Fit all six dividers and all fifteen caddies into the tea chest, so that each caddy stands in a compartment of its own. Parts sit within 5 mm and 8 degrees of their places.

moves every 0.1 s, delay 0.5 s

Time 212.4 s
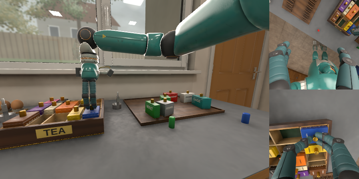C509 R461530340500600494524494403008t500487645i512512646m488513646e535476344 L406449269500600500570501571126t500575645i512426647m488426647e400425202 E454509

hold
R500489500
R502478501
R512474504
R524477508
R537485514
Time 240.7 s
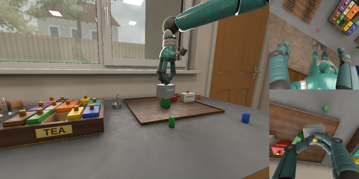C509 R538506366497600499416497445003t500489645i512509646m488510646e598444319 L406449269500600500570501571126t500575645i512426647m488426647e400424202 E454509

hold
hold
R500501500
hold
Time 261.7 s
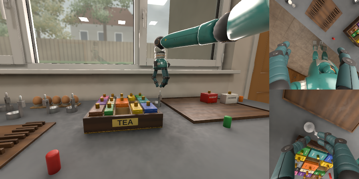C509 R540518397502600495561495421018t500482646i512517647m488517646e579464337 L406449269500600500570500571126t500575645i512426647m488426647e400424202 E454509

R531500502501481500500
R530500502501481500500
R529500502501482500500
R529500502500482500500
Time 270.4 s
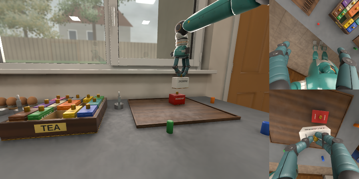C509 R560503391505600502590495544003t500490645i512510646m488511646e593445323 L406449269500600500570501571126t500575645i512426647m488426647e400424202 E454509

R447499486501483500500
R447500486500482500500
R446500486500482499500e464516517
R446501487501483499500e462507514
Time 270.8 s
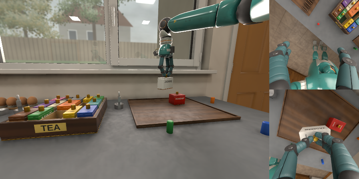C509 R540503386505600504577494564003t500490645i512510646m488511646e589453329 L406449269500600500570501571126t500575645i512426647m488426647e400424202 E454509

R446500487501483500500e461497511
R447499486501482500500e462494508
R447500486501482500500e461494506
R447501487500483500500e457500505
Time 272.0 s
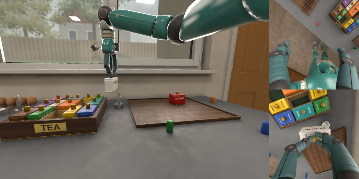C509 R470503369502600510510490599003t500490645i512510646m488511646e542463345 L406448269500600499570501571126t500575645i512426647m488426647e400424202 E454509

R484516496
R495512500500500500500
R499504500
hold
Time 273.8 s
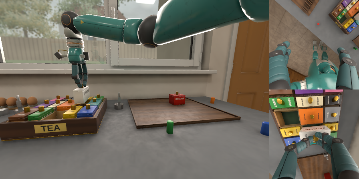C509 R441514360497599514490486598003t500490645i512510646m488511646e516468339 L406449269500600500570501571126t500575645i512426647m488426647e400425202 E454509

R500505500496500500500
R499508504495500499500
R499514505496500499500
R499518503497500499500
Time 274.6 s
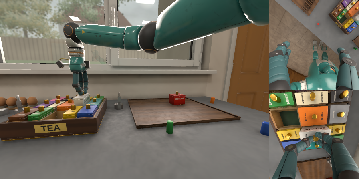C509 R441523360498600509490491599003t500490645i512510646m488511646e515472339 L406449269500600500570501571126t500575645i512426647m488426647e400425202 E454509

Rt500492500i500506500m500505500
Rt500492500i500507500m500506500
Rt500493501i500507501m500506501
Rt500497501i500503501m500503501
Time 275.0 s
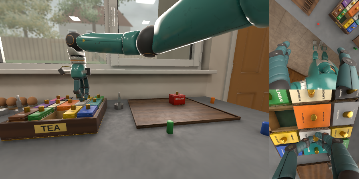C509 R441530361499600506490494599003t500490645i512510646m488511646e514476338 L406449269500600500570501571126t500575645i512426647m488426647e400425202 E454509

Rm500501500
Ri500499500
Rm500499500
hold
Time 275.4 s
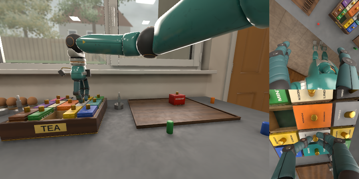C509 R441531361499600506489493599013t500484645i512515646m488515646e514476338 L406449269500600500570501571126t500575645i512426647m488426647e400425202 E454509

hold
R500489500
R502478501
R512473504
R525476509500502500500
R539484514500506500500
R548494517499510500500
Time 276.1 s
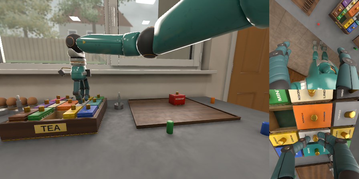C509 R441531361499600506489493599019t500481646i512517647m488517647e514476338 L406449269500600500570501571126t500575645i512426647m488426647e400425202 E454509

R550499518499514500500
R550500519499517500500
R550500519499518500500
R550500518499519499500
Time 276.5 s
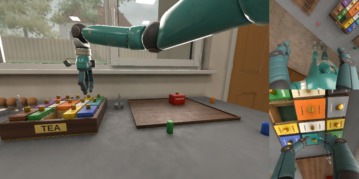C509 R448520364499600507492493599019t500481646i512517647m488517647e519471340 L406449269500600500570500571126t500575645i512426647m488426647e400425202 E454509

R549500518499519499500
R549500518500519500500
R549500519500519500500
R550500518499519500500
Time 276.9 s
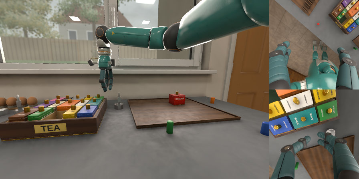C509 R470519371499600506513494599019t500481646i512517647m488517647e538470345 L406449269500600500570500571126t500575645i512426647m488426647e400425202 E454509

R550500518499519500500
R550500519499518500500
R549500519499518500500
R549500518500519500500
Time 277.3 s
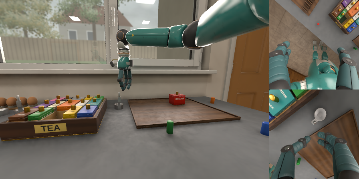C509 R491519379501600506541494591019t500481646i512517647m488517647e556468344 L406449269500600500570500571126t500575645i512426647m488426647e400425202 E454509

R550500519500519500500
R550500519500519500500
R550500519500519500500
R550500518499519500500
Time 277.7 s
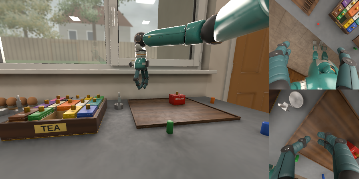C509 R513519387502600504564496577019t500481646i512517647m488517647e570465341 L406449269500600500570500571126t500575645i512426647m488426647e400425202 E454509

R549500518499518500500
R549500519500518500500
R548500518500516500500
R545500516500512500500
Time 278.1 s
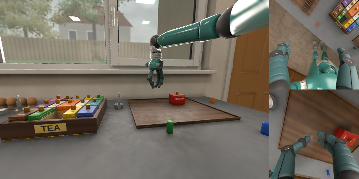C509 R534519395503600503583496556019t500481646i512517647m488517647e580461336 L406449269500600500570500571126t500575645i512426647m488426647e400425202 E454509

R536500513500507500500
R525501510
R513501506
R504501502501500499500
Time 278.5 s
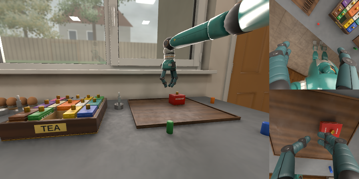C509 R556519402503600501595497531019t500481646i512517647m488517647e585459334 L406449269500600500570500571126t500575645i512426647m488426647e400425202 E454509

hold
hold
hold
hold
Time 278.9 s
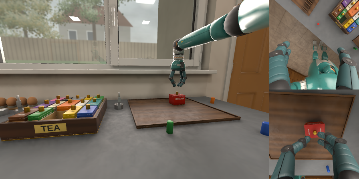C509 R570519407503600500597497523019t500481646i512517647m488517647e585460334 L406449269500600500570500571126t500575645i512426647m488426647e400425202 E454509

hold
R499509499
R498518498
R498521498
R499519498t500505500i500495500m500496500
R499517499t500506500m500495500
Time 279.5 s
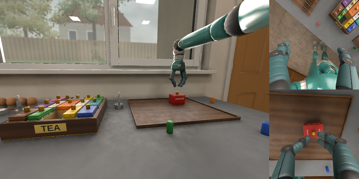C509 R570519407503600501597496522019t500481646i512517647m488517647e585460334 L406449269500600500570501571126t500575645i512426647m488426647e400425202 E454509

R500513500t500506500i500495500m500495500
R500507500t500506500i500494500m500495500
Rt500506500i500494500m500495500
Rt500502499i500499499m500499499
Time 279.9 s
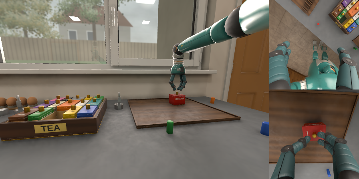C509 R569526407503600501597496523018t500482646i512517647m488517647e586461334 L406449269500600500570501571126t500575645i512426647m488426647e400425202 E454509

Rt500505497i500496498m500496498
Rt500509495i500493496m500494497
Rt500512494i500491496m500491496
Rt500511495m500492497
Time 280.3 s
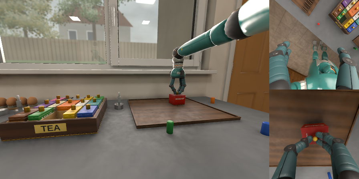C509 R569531406503600501597496523006t500488646i512511647m488512647e586462334 L406449269500600500570501571126t500575645i512426647m488426647e400425202 E454509

hold
R500498500
R500489500
R500477500
R500463500
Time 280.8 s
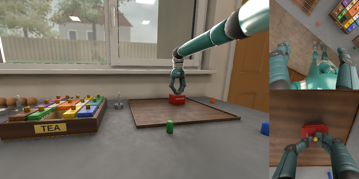C509 R569531406503600501597496523004t500490645i512510646m488510646e586462334 L406449269500600500570501571126t500575645i512426647m488426647e400425202 E454509

R499454499
R493452496
R485456491499499500500
R471469484499497500500
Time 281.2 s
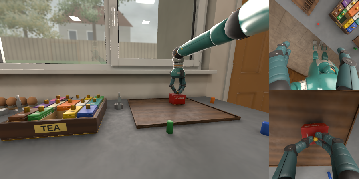C509 R569529406503600501597496523003t500490645i512510646m488510646e586462334 L406449269500600500570501571126t500575645i512426647m488426647e400425202 E454509

R459484479500495499500
R453494475500491499500
R452498474500487499500
R452500474500484499500e495499502
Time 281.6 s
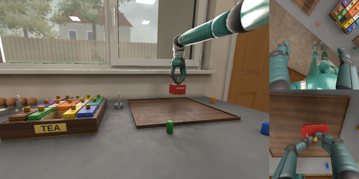C509 R568512406503600501597496522003t500490645i512510646m488510646e586457333 L406449269500600500570501571126t500575645i512426647m488426647e400425202 E454509

R452500475500483500500e491500505
R452499475500483500500
R452500474500483499500
R452500475500483499500
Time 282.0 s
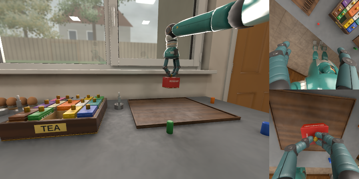C509 R553503398504600502595496530003t500490645i512510646m488510646e586455332 L406449269500600499570501571126t500575645i512426647m488426647e400425202 E454509

R451500475500483500500
R452500474500483500500
R453500474501483499500
R452499475501483499500
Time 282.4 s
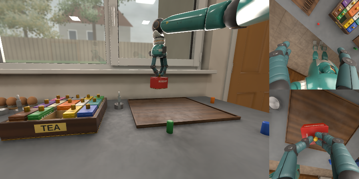C509 R532502387505600503585494552003t500490645i512510646m488510646e582455334 L406449269500600500570501571126t500575645i512426647m488426647e400424202 E454509

R451499475501483500500
R452499475501483500500e462505508
R452500474501483500500e462498505
R452500474501482500500e460495503
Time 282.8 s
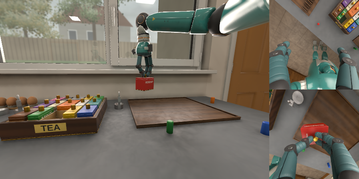C509 R511503376505600505569493572003t500490645i512510646m488510646e573459339 L406449269500600500570501571126t500575645i512426647m488426647e400424202 E454509

R452499475501483500500e459497501
R453500475500483500500e459493498
R453499475501483500500e459494496
R453499475501483500500e457497494
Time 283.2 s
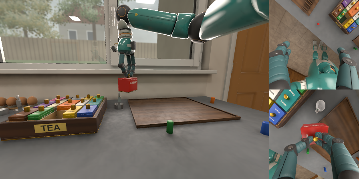C509 R490502366504600508549491587003t500490645i512510646m488510646e558463343 L406449269500600499570501571126t500575645i512426647m488426647e400424202 E454509

R452502475501483500500
R451497475501483501500
R453500475501485501500
R456501476501489501500
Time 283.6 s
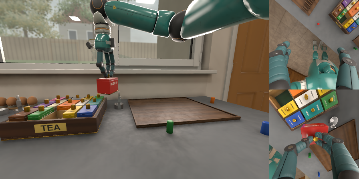C509 R469503355503599510525490596003t500490645i512510646m488510646e541461344 L406449269500600499570501571126t500575645i512426647m488426647e400424202 E454509

R460505479501492500500
R473511486
R486516493
R495512498500500501500
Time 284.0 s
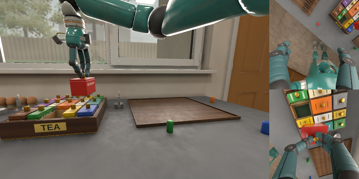C509 R448502344500599512500488599003t500490645i512510646m488510646e521460340 L406448269500600500570501571126t500575645i512426647m488426647e400424202 E454509

R499505499
hold
hold
hold
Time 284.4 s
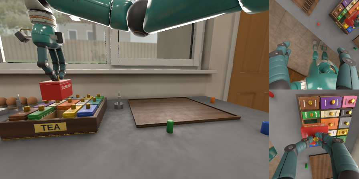C509 R432505336499599513487487598003t500490645i512510646m488510646e506461334 L406448269500600500570501571126t500575645i512426647m488426647e400424203 E454509

hold
hold
R500506499502501500500
R500512498503501500500
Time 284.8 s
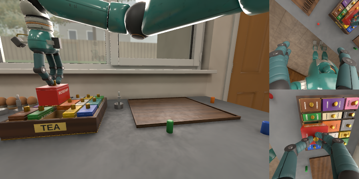C509 R431508335498599513487487598003t500490645i512510646m488510646e505462334 L406448269500600500570501571126t500575645i512426647m488426647e400424202 E454509

R500515498503501500500
R500514499502501501500
R500514499
R501513500
R500512499
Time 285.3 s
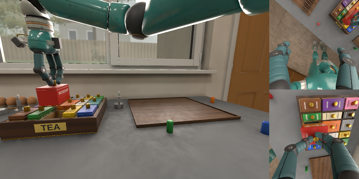C509 R431509335498599514488486598003t500490645i512510646m488510646e505463334 L406448269500600500570501571126t500575645i512426647m488426647e400424202 E454509

R500510499
R500507499
R500505499498500499500
R500505501496500499500
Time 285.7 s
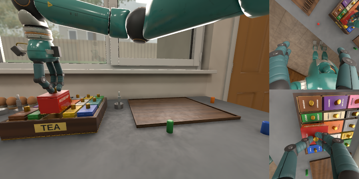C509 R431515335498599517489483598003t500490645i512510646m488510646e506466335 L406448269500600500570501571126t500575645i512426647m488426647e400424202 E454509

R499508504494500499500
R499513505495500500500
R499518504496500500500
R500518502
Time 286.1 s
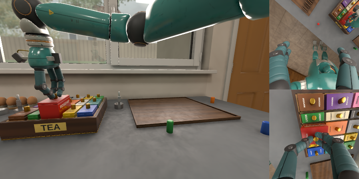C509 R431520334498599516489483598003t500490645i512510646m488510646e506468335 L406448269500600500570501571126t500575645i512426647m488426647e400424202 E454509

R500515501
R500509500t500506497i500496498m500496498
Rt500498499i500502499m500502499
Rt500493500i500506500m500506500
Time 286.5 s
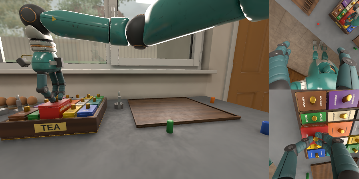C509 R431523335499600510489490599003t500490645i512510646m488510646e506470335 L406448269500600500570501571126t500575645i512426647m488426647e400424202 E454509

Rt500492501i500506501m500506501
Rt500493501i500506501m500506501
Rt500497500i500503500m500503500
Rt500499500i500501500m500501500
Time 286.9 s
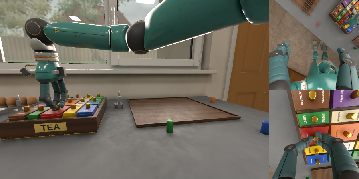C509 R431530336499600508489492599003t500490645i512510646m488510646e506474335 L406448269500600500570501571126t500575645i512426647m488426647e400424202 E454509

hold
hold
R500490500
R501478500t500496500i500504500m500504500
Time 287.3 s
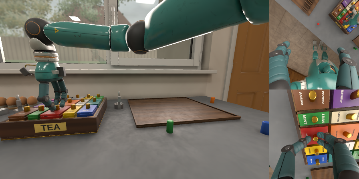C509 R430530336499600508489492599017t500483645i512516647m488516647e506474335 L406448269500600500570501571126t500575645i512426647m488426647e400424202 E454509

R501465499t500487500i500513500m500513500
R503459496t500485500i500515500m500515500
R508455489
R514458480
R520466471e512476503
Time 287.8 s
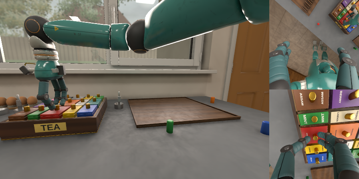C509 R430527336499600508489492599019t500481645i512517647m488518647e506473335 L406448269500600500570501571126t500575645i512426647m488426647e400424202 E454509

R524475465e514475503
R526479464e514474502
R525483466e513477501
R519487473e509484500
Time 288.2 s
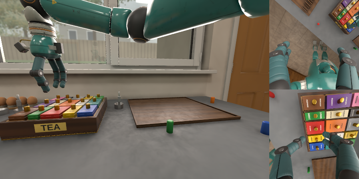C509 R433509332499600508489492599048t500467645i512532647m488532647e507465335 L406448269500600500570501571126t500575645i512426647m488426647e400424202 E454509

R514490480
R507495490
R502499497
hold
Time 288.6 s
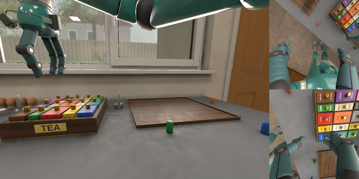C509 R443499318499600508489492599050t500466645i512533647m488533647e513455336 L406449269500600499570501571126t500575645i512426647m488426647e400424202 E454509

hold
hold
hold
hold
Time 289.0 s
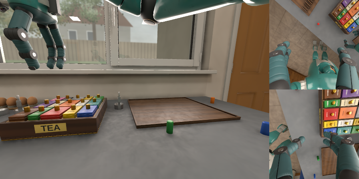C509 R448495311499600508489492599050t500466645i512533647m488533647e516450336 L406449269500600500570501571126t500575645i512426647m488426647e400425202 E454509

hold
hold
hold
hold
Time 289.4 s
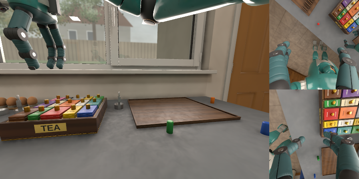C509 R448495311499600508489492599050t500466645i512533647m488533647e516450336 L406449269500600500570501571126t500575645i512426647m488426647e400425202 E454509

hold
hold
hold
hold
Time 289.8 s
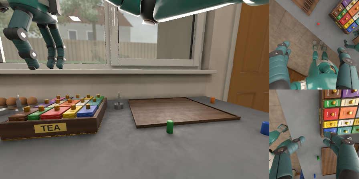C509 R448495311499600508489492599050t500466645i512533647m488533647e516450336 L406449269500600500570501571126t500575645i512426647m488426647e400424202 E454509

done
